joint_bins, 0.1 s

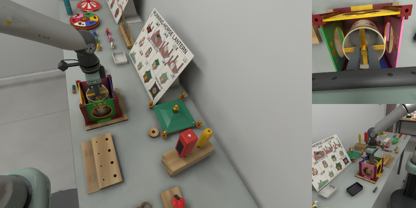R joints 17 23 -38 113 18 50 25, 339 -339 126, 0 0 -100, 100 0 0, 14. Torso joints 442. Base. Camera -187 -355 684, 55 -27 -79, -35 -93 8

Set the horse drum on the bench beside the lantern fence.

126 124 126 126 125 133 131 1 128 128 128 128
